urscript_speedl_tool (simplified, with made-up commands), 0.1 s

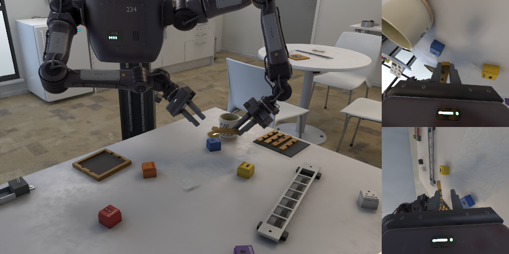R 36 492 1115, 70 57 -43, -55 81 18, 26. L 184 542 1141, -71 70 -7, 45 37 -81, 19. Base. Camera 640, 1 42 91, 100 -1 0

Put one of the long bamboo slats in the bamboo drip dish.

right: speedl(in_tool([-0.029, -0.008, 0.016, -0.05, 0.53, -0.09]), a=5)
right: rq_move(195)
left: speedl(in_tool([-0.143, -0.042, 0.130, 0.38, -0.27, 0.04]), a=5)
left: rq_move(255)
set_base([0.000, 0.000, 0.00])
